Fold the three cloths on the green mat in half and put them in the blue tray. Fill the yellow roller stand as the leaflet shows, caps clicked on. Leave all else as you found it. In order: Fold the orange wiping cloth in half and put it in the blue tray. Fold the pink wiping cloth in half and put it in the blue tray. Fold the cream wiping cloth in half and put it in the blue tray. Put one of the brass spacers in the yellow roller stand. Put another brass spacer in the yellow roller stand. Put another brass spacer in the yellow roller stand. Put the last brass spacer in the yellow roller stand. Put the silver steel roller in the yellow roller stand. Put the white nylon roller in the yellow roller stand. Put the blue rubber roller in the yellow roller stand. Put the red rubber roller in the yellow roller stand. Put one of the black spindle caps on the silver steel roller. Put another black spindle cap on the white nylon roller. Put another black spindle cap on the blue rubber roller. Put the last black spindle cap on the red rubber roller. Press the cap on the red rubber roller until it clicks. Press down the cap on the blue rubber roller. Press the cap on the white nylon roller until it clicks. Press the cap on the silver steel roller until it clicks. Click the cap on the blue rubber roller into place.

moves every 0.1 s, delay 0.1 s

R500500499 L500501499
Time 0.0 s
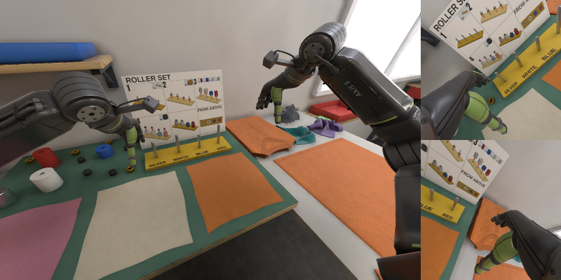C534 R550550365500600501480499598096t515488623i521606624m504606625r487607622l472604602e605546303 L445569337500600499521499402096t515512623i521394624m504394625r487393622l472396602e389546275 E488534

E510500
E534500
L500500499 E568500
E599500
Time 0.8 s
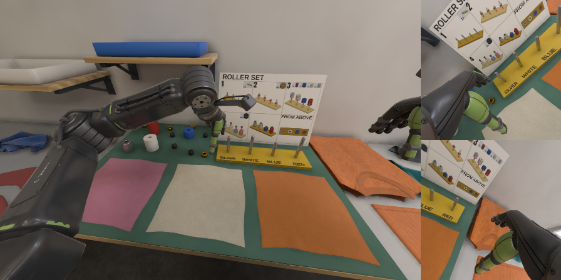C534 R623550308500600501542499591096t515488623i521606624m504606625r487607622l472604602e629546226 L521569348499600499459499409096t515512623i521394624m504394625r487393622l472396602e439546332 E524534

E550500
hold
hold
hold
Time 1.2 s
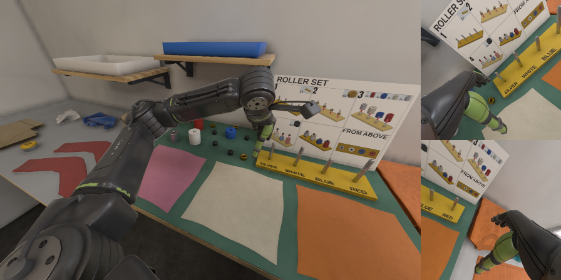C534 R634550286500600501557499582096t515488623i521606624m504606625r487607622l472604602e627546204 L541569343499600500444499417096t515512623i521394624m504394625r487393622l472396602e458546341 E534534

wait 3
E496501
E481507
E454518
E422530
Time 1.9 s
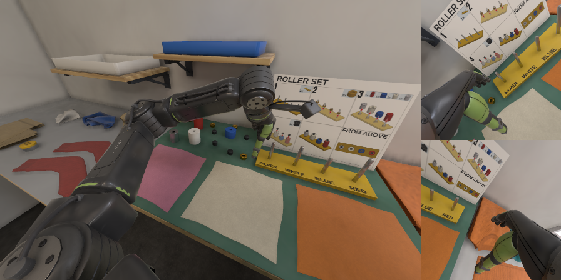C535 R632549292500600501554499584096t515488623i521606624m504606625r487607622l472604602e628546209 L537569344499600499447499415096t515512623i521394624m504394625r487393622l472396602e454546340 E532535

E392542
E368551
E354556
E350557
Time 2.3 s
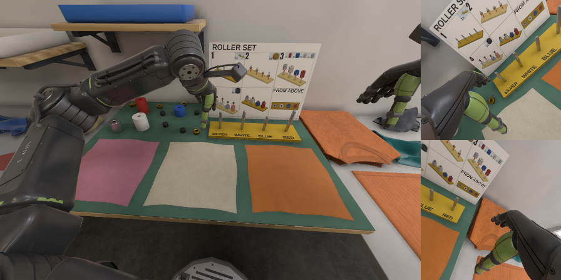C546 R589545346500600501509499600096t515488623i521606624m504606625r487607622l472604602e622542271 L479565350499600499491499400096t515512623i521394624m504394625r487393622l472396602e408542308 E505546

E356555
E373549
E400539
E434526
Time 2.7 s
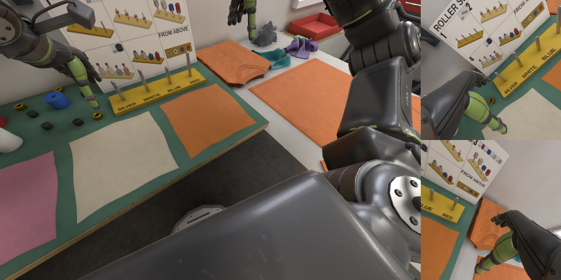C559 R506541379499600500451499587096t515488623i521606624m504606625r487607622l472604602e577537337 L414560320500600499550499413096t515512623i521394624m504394625r487393622l472396602e380538244 E470559

hold
hold
hold
hold
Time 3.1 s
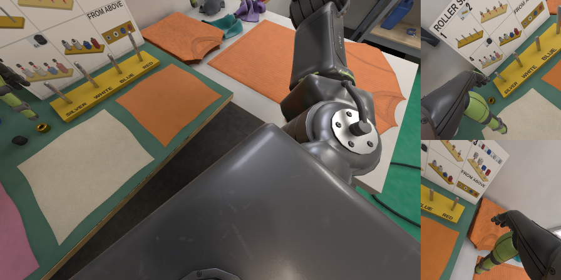C563 R481540379499600500437499577096t515488623i521606624m504606625r487607622l472604602e558536349 L401559305500600499564499423096t515512623i521394624m504394625r487393622l472396602e379537225 E460563

hold
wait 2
E508493
E531476
E560455
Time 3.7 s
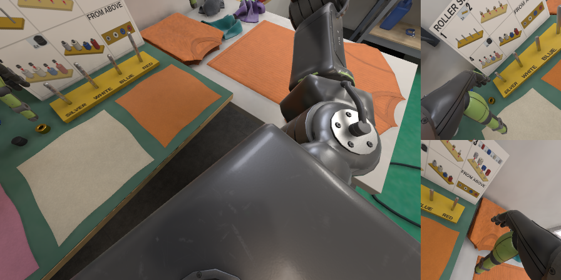C561 R487540379499600500440499580096t515488623i521606624m504606625r487607622l472604602e562537346 L404560308500600499561499421096t515512623i521394624m504394625r487393622l472396602e379537229 E462561

E580440
E579441
E556458
hold
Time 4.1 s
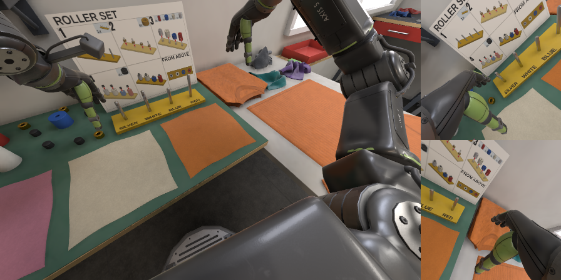C547 R533545373500600500467499595096t515488623i521606624m504606625r487607622l472604602e594541318 L432564331500600499533499406096t515512623i521394624m504394625r487393622l472396602e384541263 E480548

hold
hold
hold
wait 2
R498505494500498500500t500501500i500499500m500498500r500499500l500499501 L509501498t500499500i500501500m500501500r500502500l500501501
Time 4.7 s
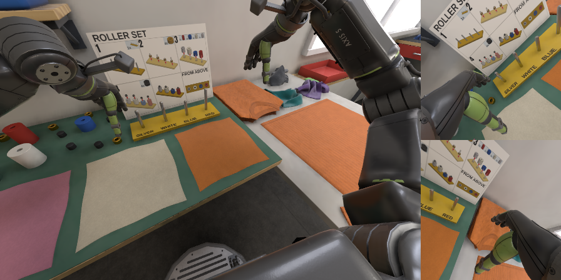C546 R538545371500600500471499596096t515488623i521606624m504606625r487607622l472604602e598542313 L436565333500600499529499404096t515512623i521394624m504394625r487393622l472396602e385542268 E483546

R495510489500495500500t500506502i500497501r500496500l500497502 L520501497t500494502i500503501m500502500r500504500l500503502
R494514485500493500500t500503501i500497501m500496500 L529502497t500497501i500503501m500504500r500504500
R494517483500492500500t500505501i500495501m500495500r500495500l500497501 L533503496t500495501i500505501m500505500r500505500l500503501
R493519482500492500500t500502500m501500500l500498501 L534504495501500500500t500498500m500500501l500502501
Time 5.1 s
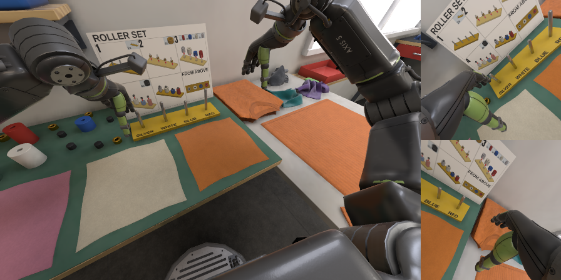C546 R536550366500600500464499593096t515492624i521603625m504603625r488603622l472601604e601545311 L445565333500600499529499404096t515508624i521397625m504397625r488397622l472399604e391541274 E483546

R493520483500492500500t500509502i500496501m500499500r500495500l500497502 L533505495t500491502i500504501m500501500r500505500l500503502
R493521483499492500500t500503500i500497500m500495500l500501500 L532507495t500497500i500503500m500504500l500499500e519493515
R494521484499493500500t500510501i500495501m500496500r500496500l501497502 L531508496t500497499i500503499m500509499r500505500l500502501e518484511
R493522484500493500500t500499499i500499499m500496500r500496500l500496502 L530508495t500500499i500502499m500505500l500504502e518487511
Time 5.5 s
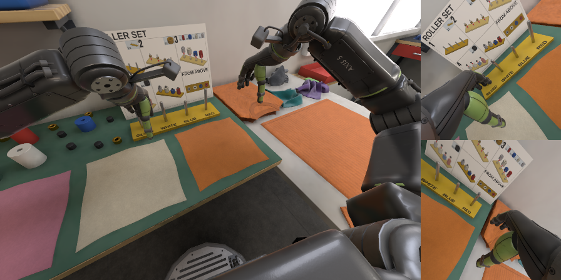C546 R533559359500600500453500588084t515499625i521596626m504599625r488597622l472599605e605549308 L460568331500600500529500404084t515501625i521404626m504401625r488403622l472401605e399537280 E483546

R494523484500493500500t500500499i500498499m500495500r500495500l500497501 L528508495t500498499i500503499m500505500r500505500l500503502
R494524485500494500500t500500499r500496500l500498501 L527510495t500495500i500503500m500502500l501505502
R495524486500495500500i500496500m500495500r500495500l500495502 L526512495500501499500t500484501i500508501m500505500r500505500l501505502e518497510
R495524487500495500500t500504500i500495500m500495500r500495500l500496502 L524515495500502499500t500495500i500506500m500505500r500504500l500504502e515498508
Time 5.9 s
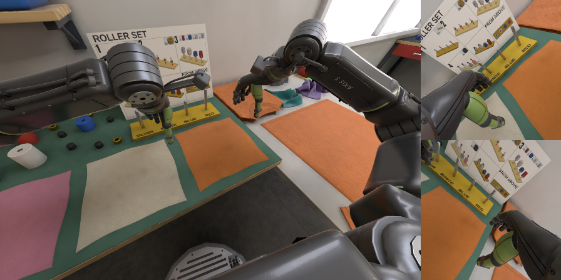C546 R530569353500600501444500583078t515501625i521594625m504594625r488592622l472594608e609553305 L472572329500600500529500404076t515498624i521407625m504407625r488408622l473407608e408536286 E483546

R495526487500495500500t500504500i500495500m500495500r500495500l500496501 L523519495500503500500t500497500i500505500m500505500r500505500l500505501e514504509
R495528488500495501500t500504500i500495500m500495500r500495500l500495501 L522524495500505500500t500500499i500504500m500505500r500505500
R496527489499496501500t500504500i500495500m500495500r500495500l500497500 L521526495500506500500t500497500i500505500m500505500r500505500l500504500
R497522491499497500500t500504500i500495500m500495500l500500499 L516522496500504500500m500505500
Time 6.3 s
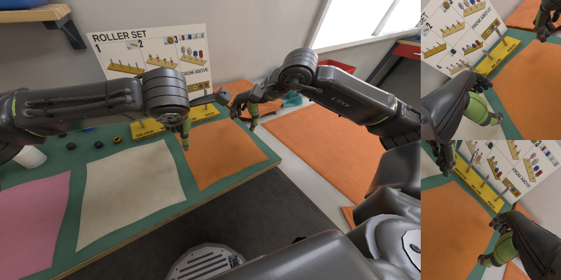C546 R529580348500600500438500579067t515505625i521587625m504587625r488585622l473585610e612556301 L483580327500600500524500403062t515491624i521415626m504413625r488415622l473413609e414539290 E483546

R498516494500498500500t500504500i500496500m500496500l499502498 L510516497500503500500t500491500i500504500m500502500
R498508496t500504500l499503498 L504508498t500483498i500508499m500504499
R499502498t500508500i500495500m500498500l499501498 Lt500501500i500499500m500501500
Rt500502500i500499500m500499500 Li500497500
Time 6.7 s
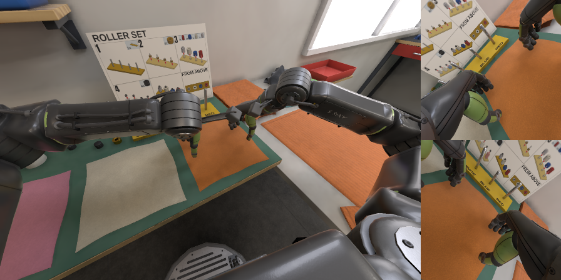C546 R528586346500600500436500577057t515510625i521582625m504583625r488583622l473585609e613557300 L487586326500600500520500402043t515479624i521422625m504418625r488417622l473415609e416541291 E483546

Ri500501500
hold
hold
Rt500499500 L499501499
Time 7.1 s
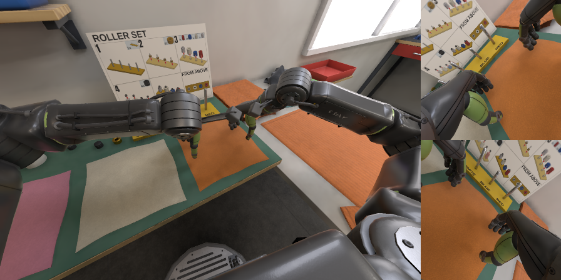C546 R528586346500600500436500577055t515512625i521582625m504582625r488583622l472585609e613557300 L486586326500600500520500402055t515488625i521418625m504418625r488417622l473415609e416541291 E483546

hold
hold
L499501499
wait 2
R501504502 L499504500
R502508505 L499508501
R503511507 L500510501
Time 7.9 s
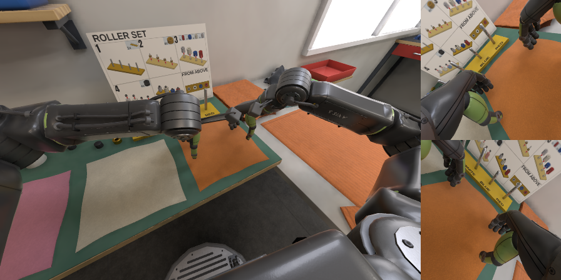C546 R528587347500600500436500577056t515512625i521582625m504582625r488583622l472585609e613557300 L486587326500600500520500402055t515488625i521418625m504418625r488417622l473415609e416542291 E483546

R503511506 L500511500
R501510503 L499510500
R500509501 L499509500
R500508500 L499508499
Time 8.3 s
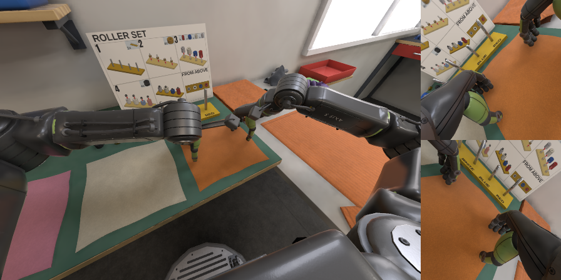C546 R529591349500600500436500577056t515512625i521582625m504582625r488583622l472585609e613559299 L486591327500600500520500402055t515488625i521418625m504418625r488417622l473415609e416545291 E483546

R500506500 L500507499
R500505499m499501500 L500505499
R500506499
hold
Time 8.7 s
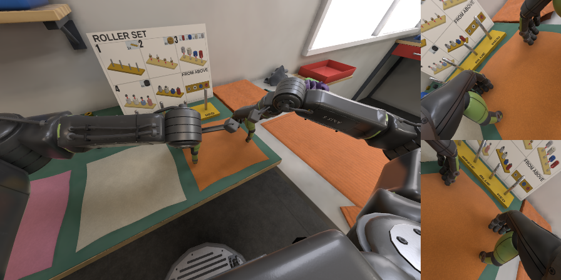C546 R529592349500600501436499577056t515511624i521582625m504581625r488583622l472585609e614559299 L486594327500600500520500402055t515488625i521418625m504418625r488417622l473415609e416546292 E483546

hold
Rm500502501
hold
L500502501t499501499
Rt500501500
Ri501501500
Rm499503501
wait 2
R500505499 L500503500
R500504499m500501501r500496500l500496500 L500504500t500498500r500505500l500504500
Rt501508500i499496500m500498500r500494500l500494500 Lt501492500i500504500m500501500r500506500l500506500
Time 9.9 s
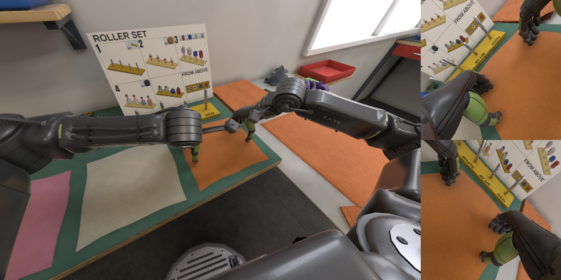C546 R529592349500600501436499577056t515511624i522583625m504582625r488582622l472584609e613559299 L486594327500600500520500402056t515489624i521418625m504418625r488418622l473417609e416546292 E483546

Rt501515499i499492500m500496500 Lt501485500i500507500m500503500
Rt502520497i499490499m500495499 Lt501481498i500509499m500505499
R500504500t502522496i500490499m500492499r500497500l500497500 Lt502481497i500510499m500507499r500503500l500502500
Rt501516496i500490498m500491499r500495500l500495500 L499504500t502483497i500510499m500507500r500505500l500504500
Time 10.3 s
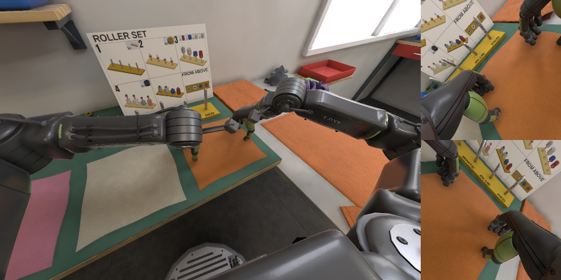C546 R529592349499600501436499577032t516529622i521575625m504577624r488576622l472578609e613559299 L487594327500600500520500402034t515473623i521425625m504423624r488423622l473422609e416546292 E483546

Rt499486502i500503500m500501501r500502500l500502500 Lt500494499i500507499r500506500l500506500
Ri500505501 Lt499502501m500503500r500506500l500506500
Rt499487502i500504501m500502501r500502500l500502500 Li500505500m500503500r500505500l500505500
Rt499494501i500503501m500501501 Lt500506502i500500501m500503500r500501500l500501500
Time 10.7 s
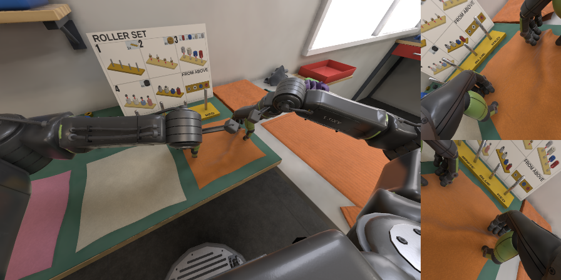C546 R529592349499600501436499577040t515521624i521575625m504575625r488577622l472579609e614559299 L486594327500600501520501402026t516469622i521431624m504425625r488431622l473429609e416546292 E483546

Rt499496501m500501501 Lt500509502i500496501m500501501r500496500l500496500
Lt500511502i500493501m500499501r500493500l500493500
Rt500496501 Lt499511501r500494500
Lt499510501i500495500
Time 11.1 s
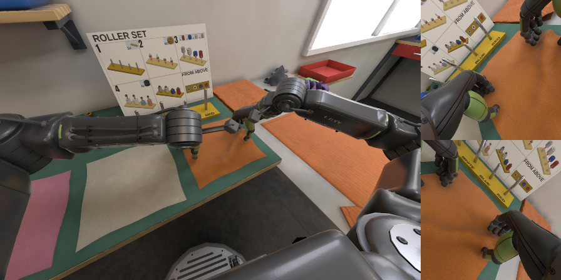C546 R529592349499600501436499577040t515520624i521575625m504575625r488576622l472578609e614559299 L486594327500600501520501402035t515476624i521427625m504425625r488425622l473423609e416546292 E483546

Rt499495501 Lt499510501i500496500
Lt500509500i500496500
Rt500498500i500501500m500501500r500495500l500495500 Lt500504500i500499500r500503500l500503500
Rt500506499i500496499m500498500r500493500l500493500 Lt500495500i500503500m500501500r500506500l500505500
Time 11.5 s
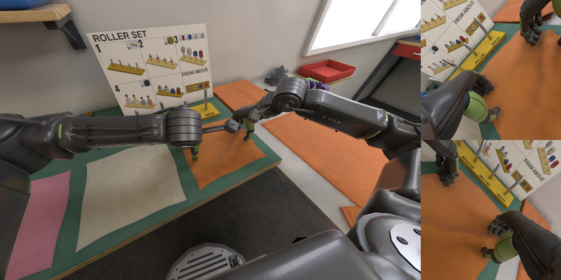C546 R529592349500600500437499577040t515520625i521576626m504575625r488575622l472577609e613559299 L487594327500600500520500402043t515482624i521423625m504425625r488425622l473423609e416546292 E483546

Rt501512498i500492499m500497500 Lt501485498i500508499m500503499
Rt501516496i500490498m500495499 Lt502475494i500512498m500506498
Rt501513497i500493499r500498500l500498500 Lt502474493i500512498m500508498l500501500
Rt500503500i500498500m500495500r500497500l500497500 Lt501489497i500506499m500507499r500502500l500503500
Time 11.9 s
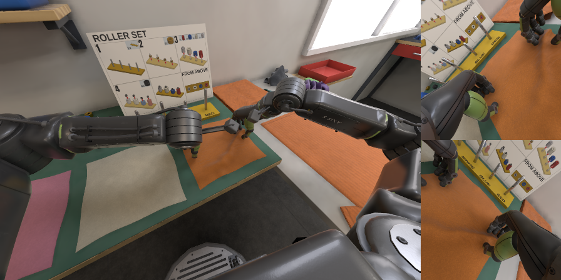C546 R529592349499600501436499577021t516534621i521566624m504574625r488569622l472571609e614559299 L487594327500600500520500402013t516459619i521433624m504429624r488430622l473427609e416546291 E483546

Rt499486503i500507502m500499501r500504500l501504500 Lt499521505i500493502m500498502r500496500l500497500
Rt499488503i500505502m500497501r500503500l501503500 Lt498521506i500494502m500498502r500498500l500499500
Ri500503501 Li500494502r500499500
Rm500495500 Lt499506501i500494501m500499501
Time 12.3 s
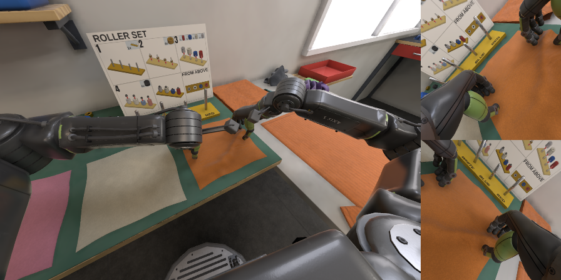C546 R529592350499600501436499577033t515524624i521570626m504574626r488571622l473573609e614559299 L487594327500600500520500402027t515473624i521432625m504430625r488428622l472427609e416546292 E483546

Rt500504499i500496499m500497499r500494500l500495500 Lt500499500i500499500r500507500l500506500
Rt501514497i500492498m500496499 L499504500500500500500t500494499i500502500m500501500l500506500
Rt502521494i500488497m500494498 Lt501488498i500506499m500502500
Rt502519494m500493498l500498500 Lt501486497i500507499m500503500
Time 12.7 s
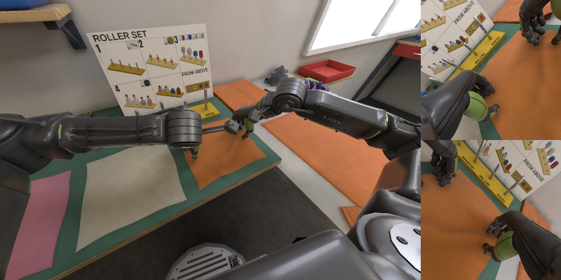C546 R529592349499600501436499577016t516537621i521562624m504573625r488566622l473569609e614559299 L487594327500600501520501402023t515469623i521432625m504431625r488435622l472432609e416546292 E483546

Rt500509497m500493499r500499500l500498500 Lt501491498r500501500l500502500
Rt499498502i500500501r500498500l500497500 Lt500499500i500504499m500502500r500502500l500503500
Rt499493503i500502501m500497500r500498500 Lt499514503i500496501m500499501r500496500l500496500
Rt498481505i500510502m500498501r500504500l500504500
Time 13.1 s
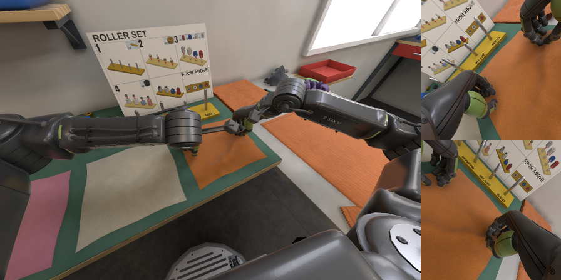C546 R529592349499600501436499577008t516542620i521559624m504570624r488564622l473566609e614559299 L486594327500600501520501402015t516465622i521436624m504433625r488435622l472434609e416546291 E483546

Ri500509502 Lm500498501
Rt499491503i500504502m500494501r500502500l500502500 Lt500500501i500499500m500499500r500505500l500505500
Rt500500501i500501500m500499500r500497500l500497500 Lt500495500i500503500m500501500
Rt501509498i500496499m500498499r500495500l500495500 Lt501491498i500505499m500503500
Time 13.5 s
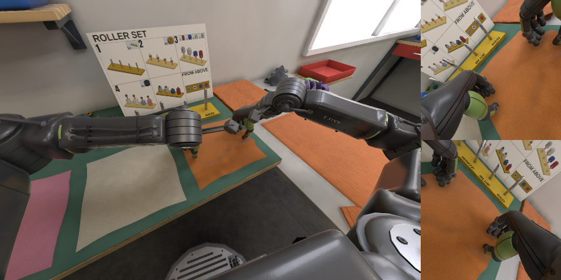C546 R529592350499600501436499577025t515528624i521566626m504570626r488567622l472569609e614559299 L487594327500600501520501402021t515469624i521434625m504432625r488436622l472434609e416546292 E483546

Rt501515496i500493498m500496498r500496500l500496500 Lt501490497i500506498m500503499
Rt502521493i500490497m500493498 Lt501485495i500510498m500505499r500501500l500501500
Rt503524490i499488496m500490498 Lt501488496i500507498m500505499r500501500l500501500
Rt502516493m500492498 Lt501491497i500505499m500506499r500501500l500501500
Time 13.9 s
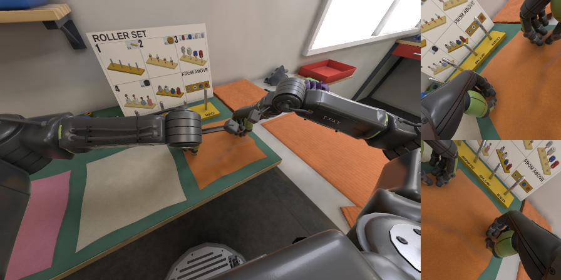C546 R529593349499600501436499577000t517549618i521557622m504567624r488563622l472565609e614559299 L486594327500600501520501402001t517454619i521442623m504434624r488438622l472436609e416546291 E483546

Rt501507498i500495499r500499500l500498500 Lt498516505i500494502m500503501r500498500l500498500
Rt502508497i500492497m500496499r500498500 Lt499512505i500495502m500499501r500502500l500502500
Rt502507498i500492498m500497500r500497500l500497500 Lt500503501i500500501m501500500
Rt502507497i499491497m500497500r500497500 Lt500499500i500501500r500503500l500503500
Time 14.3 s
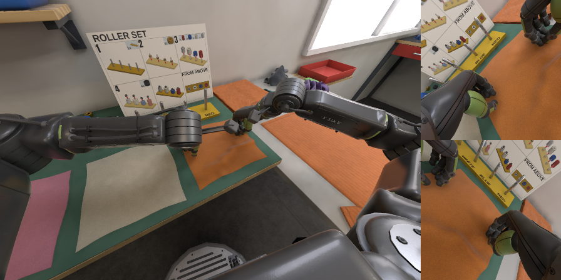C546 R529593349500600501436499577000t516551618i521558623m504560623r488561622l472562609e614559299 L486594327500600501520501402010t515462623i521439625m504435625r488439622l472437609e416546291 E483546

Rt499483507i500501502m500500503r500499500 Lt501486495i500508498m500505499r500502500l500502500
Rm500500502 Lt503475488i499514494m500508497
Rt500496502i500500501m500502501r500498500l500498500 Lt503475487i499516494m500508498
Rt500494501i500502501m500500501r499500500l500500501 Lt499514505i500496501m500501502l500499500
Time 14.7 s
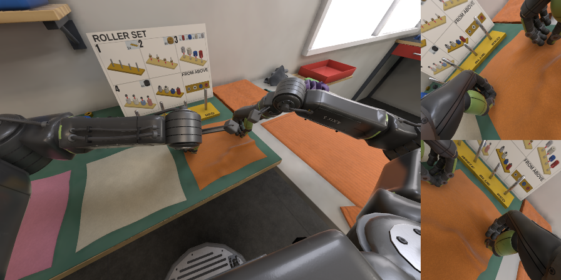C546 R529592349499600501437499577003t515540623i521557625m504559625r488559622l472561609e614559299 L486594327500600501520501402000t515448618i521442624m504442622r488441622l472439609e416546291 E483546

Rt500493501l500501500 Lt500513506i500498501m500496503r500501500l500501500
Rt500499500i500501500m500501500r500496500l500497500 Lt501501501i500504499m500499500r500502500l500502500
Rt501510497i500496498m500499499 Lt500505502i500501501m500502501
Rt502519493i500492497m500497498 Li500502501
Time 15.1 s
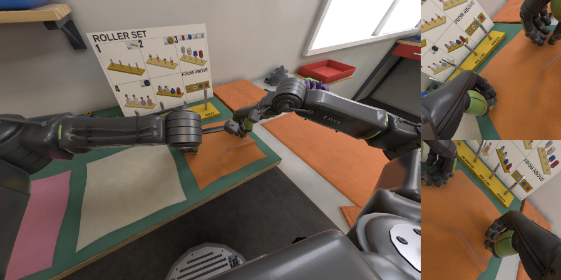C546 R529592349499600501436499577004t515539623i521557624m504559624r487556622l472558609e614559299 L486594327500600501520501402000t516456622i521442624m504442624r488443622l472441609e416546291 E483546

Rt503525489i499487495m500495498 Lt500501501i500499500m500499501r500501500l500502500
Rt503518491i499489496 Lt501486496i500505498m500502499r500502500l500502500
Rt503514493i499490496 Lt502481493i500508497m500503498l500502500
Rt501491504i500502501m500503502l500499500 Lt501487495i500506498r500502500
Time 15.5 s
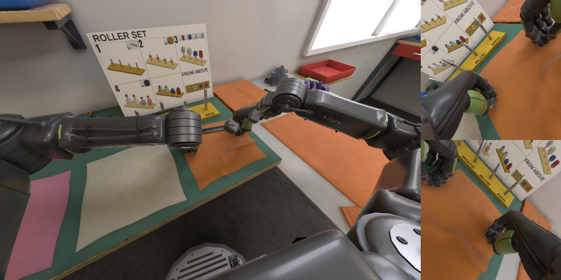C546 R529593349499600500436499577000t515550620i521556624m504556623r488555622l472557609e613559299 L486594327500600501520501402000t515453622i521444624m504443624r488445622l472443609e416546291 E483546

Rt501499501i500497499m500501501 Lt500510502i500500501m500501501r500498500l501498500
Rt500495504i500499501m500498502r500495500l500495500 Lt500504503i500502501m500502502r500505500l501506500
Rl500495500 Ll500506500
Rt500499502i500498501m500497501r500494500l501494500 Li500504500m500504500
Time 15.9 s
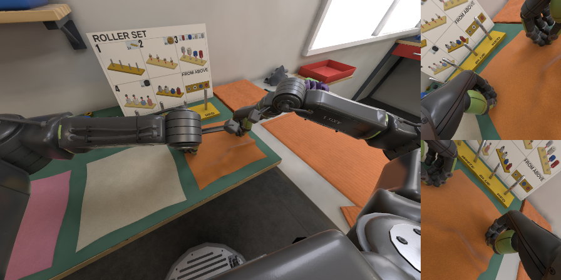C546 R529592349499600501436499577000t514544624i521556625m504556625r487551622l472553609e614559299 L486594327500600501520501402000t515457624i521445625m504445625r488448622l472447610e416546291 E483546

Rt501503500i500496500m500495500r500496500l501496500 Lt500496500i500505500m500505500r500505500l500504500
Ri500495500m500499500 Li500506500m500501500
Ri500494500 Li500506499
Ri500493499 Lt501491497i499506498m500503499
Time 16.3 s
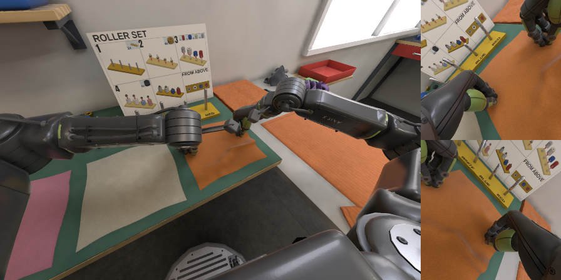C546 R529592350499600501436499577000t514544625i521554626m504555626r487547622l473549609e613559299 L486593327500600501520501402000t515456625i522448626m504446625r488453622l472451610e416546291 E483546

Rt501508497i500493497m500497499 Lt503473488i498516493m500510496
Rt503525488i498484493m501492496 Lt506458477i497524488m501514494
Rt506539477i497477488m501488494 Lt508456472i496526486m501514493
Rt508540473i498474486m501487493 Lt507460474m501513493
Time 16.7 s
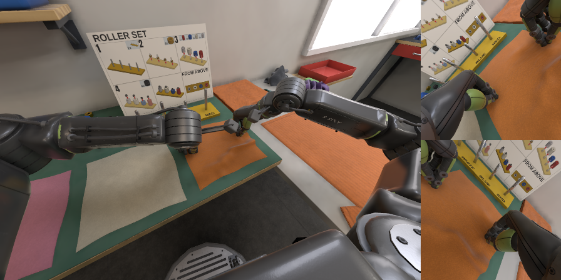C546 R529592349499600501436499577000t512548623i520553626m504554625r487547622l473549609e614559299 L486594327500600501520501402000t514448623i523450626m505449625r488453622l472451610e416546292 E483546

Rt509539474
Rt508536475
Rt508535476 Lt508462475
Ri497476487
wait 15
R500500498 L500501498
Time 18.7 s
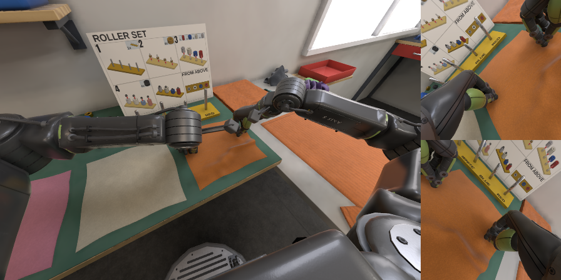C546 R529592349500600501436499577000t513552622i522550625m504554625r487547622l473549609e613559299 L486594327500600501520501402000t514448623i522450626m505449625r488453622l472451610e416546291 E483546

R500497497500500500500 L501498498500500500500
R499494497 L501495498501499500500
R499492497501500500500 L501493499
L500495499e503493500
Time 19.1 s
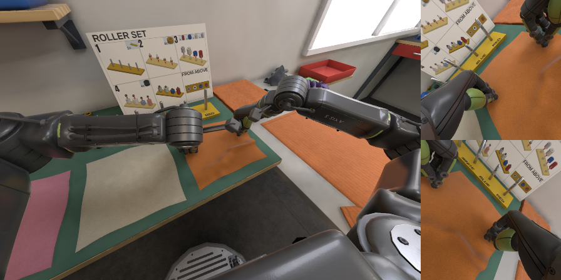C546 R529590348500600501436499577000t513552622i522550625m504554625r487547622l473549609e614558299 L487592327500600501521501402000t514448623i522450625m505449625r488453622l472451610e416545292 E483546

R499499499
Lt501509501i499500500m499501500r500496500l500496500
Rt507528482i497480490m500488494r500504500l500504500 L500501500t500510501i500499500
Rt505520487i498485493m500491496 Lm499500500
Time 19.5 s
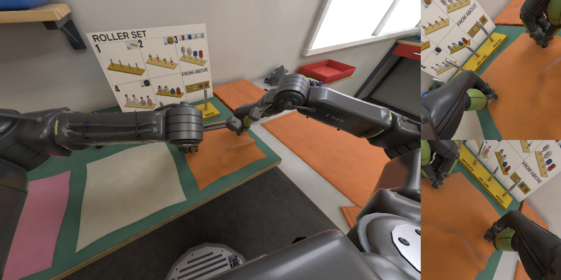C546 R529590348500600501436499577000t513552622i522550625m504554625r487548622l473550609e614558299 L487591327500600501521501402000t513452623i522448626m504449625r488450622l472448610e416544291 E483546

Rt503512493i499491497m500494498 Lt501492496i500507498m499503499
Rt502503497i500496499m501497499 Lt501495497i500505499m499501500
R499501499t502496500i501500500m500499500 Lt500501500i500501500m500499501
Rt501496500i501501500 Lt500504500i500499500
